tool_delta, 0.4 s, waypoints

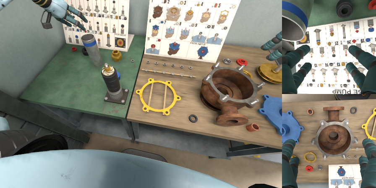R 365 168 211, 0 100 0, -98 0 21, 112, tips 19 -66 131, 19 66 131, -19 66 131, -19 -66 131. L -298 271 560, 26 81 53, -91 2 42, 65, tips 18 41 131, 19 -40 131, -19 -41 131, -19 41 131. Base. Camera 1289, 0 85 53, 100 0 0

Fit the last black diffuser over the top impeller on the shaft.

R500500500500500500500i500500500 L557550623508492512499t500501500i500499500m500501500r500499500 B500500500
